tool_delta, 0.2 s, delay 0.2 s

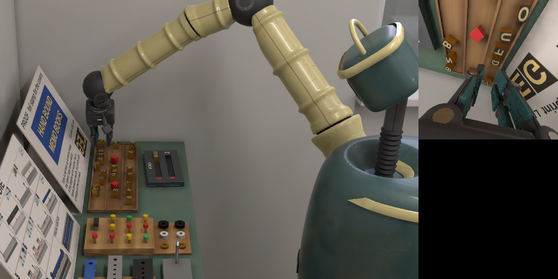R -273 925 1902, -3 88 47, -100 1 -9, 24. Base. Camera 997, 2 43 90, 100 -5 0

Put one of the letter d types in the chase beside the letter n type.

R502506503494500492500 B500500500
